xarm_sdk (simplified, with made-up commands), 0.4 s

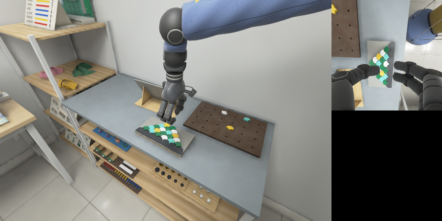R 653 41 190, 0 -1 -100, -89 46 0, 31, tips 0 -28 159, 15 25 160, -15 26 160. Camera 142 8 630, 78 10 -62, 13 -99 0
arm.set_servo_cartesian([653.0, 41.3, 189.8, -179.8, -0.7, -117.2])
arm.set_gripper_position(170)
arm.move_thumb(0.0, -27.5, 159.0)
arm.move_index(15.2, 25.3, 159.8)
arm.move_middle(-15.2, 25.8, 160.3)

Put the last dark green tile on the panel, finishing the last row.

finish()
